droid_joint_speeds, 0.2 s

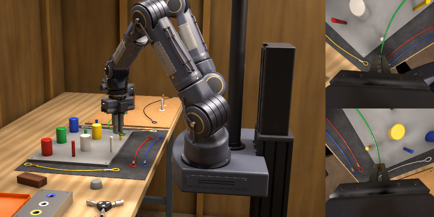R joints -18 25 -29 108 -11 47 -68, 427 -270 113, -1 0 -100, 92 -40 -1, 9. L joints -36 40 1 103 -22 51 7, 385 -27 112, 0 0 -100, -72 -69 0, 9. Torso joints 518. Base. Camera 43 1494 594, 11 -96 -25, -99 -12 1

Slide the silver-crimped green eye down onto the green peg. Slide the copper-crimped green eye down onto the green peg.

[0.05, 0.26, 0.05, -0.37, 0.15, 0.09, 0.15, 1.00, -0.08, 0.14, -0.16, -0.27, 0.16, 0.10, 0.50, 1.00, 0.000, 0.000, 0.000, 0.00]
